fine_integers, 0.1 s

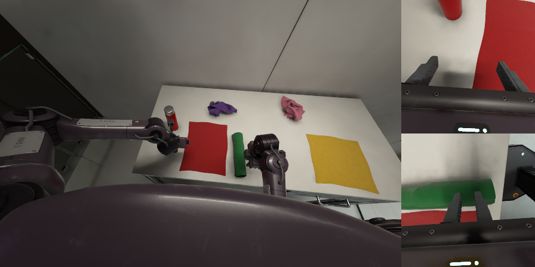R 358 -209 982, 1 0 -100, -100 0 -1, 22. L 434 155 995, 50 5 -86, 7 -100 -2, 100. Base. Head 5 60. Camera 121 7 1639, 50 4 -87, 9 -100 0
35834,-20878,98220,-22155,22213,-101,2186,43439,15544,99515,-29946,-902,-8054,10037,0,0,0,878,10463

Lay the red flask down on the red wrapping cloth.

35855,-20886,98216,-22155,22213,-99,2186,44612,16466,99579,-29199,-1141,-10070,10038,6,-13,0,898,10453
